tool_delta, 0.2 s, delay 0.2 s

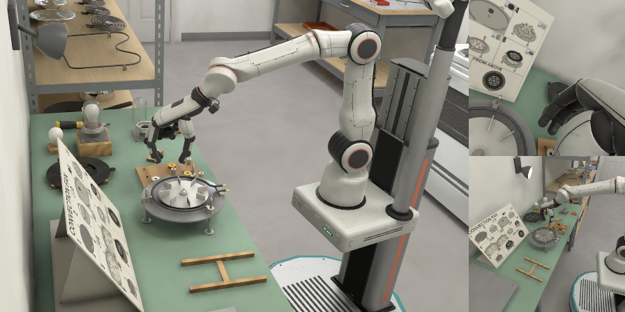R -131 763 1354, -2 100 -3, -100 -2 0, 47, tips 22 30 177, 34 100 178, 8 97 178, -14 57 94, -30 55 85. Base. Camera 919, 4 48 88, 100 -8 0

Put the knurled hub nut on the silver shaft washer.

R472517502500498530488t500507500i500495499m500496499r500500498l500501498 B500500500
